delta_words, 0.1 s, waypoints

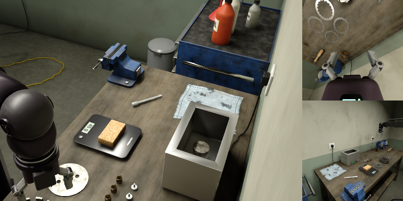R -161 528 361, 0 100 0, 88 0 47, 70. Camera 1807, 4 63 77, 100 -6 0

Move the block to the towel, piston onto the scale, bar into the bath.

R right 4 away 36 ccw 8
